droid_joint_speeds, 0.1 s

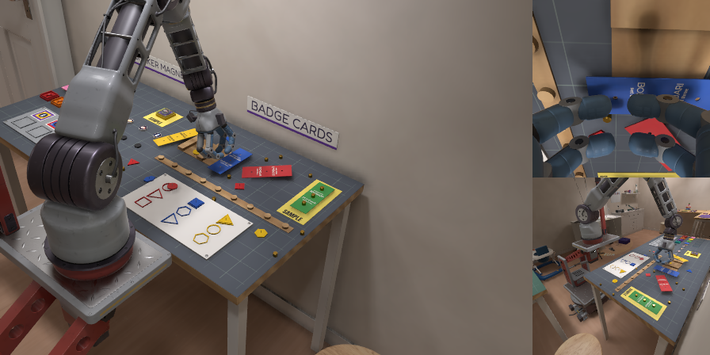R joints -21 48 101 -28 42 42, 799 119 848, 1 -33 -94, 100 2 0, 12, tips 18 -15 130, 18 13 131, -18 14 130, -18 -13 131. Torso joints 448. Base. Camera -138 -694 1657, 67 46 -58, 59 -80 5

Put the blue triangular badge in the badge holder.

[-0.03, 0.40, -0.92, 0.23, 0.47, -0.36, 0.91, 0.000, 0.000, 0.000, 0.000, 0.000, 0.000, 0.000, 0.000, 0.000, 0.000, 0.000, 0.000, 0.000, 0.000, 0.000, 0.00]
